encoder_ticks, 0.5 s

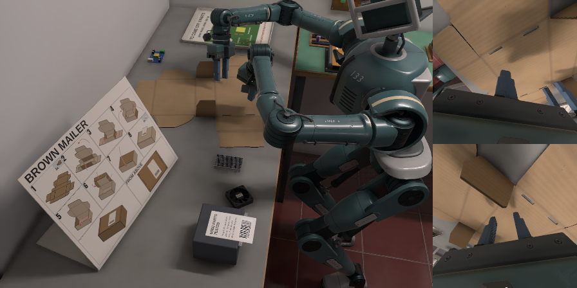R joints 87 47 -77 85 -75 89 -105, 518 -204 43, -2 37 -93, -59 -75 -28, 36. L joints 95 13 -84 97 -85 81 -43, 412 -69 55, 5 -26 -96, 79 -58 20, 0. Torso joints 263. Base. Camera 507 1119 946, 1 -73 -69, -100 -3 1
3040,2582,1173,3010,1191,3056,851,36,3132,2196,1095,3152,1078,2975,1564,0,263,0,0,2048

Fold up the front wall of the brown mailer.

3061,2549,1151,3045,1196,3033,1278,56,3200,2011,1064,3122,1180,3049,2114,0,261,0,0,2048
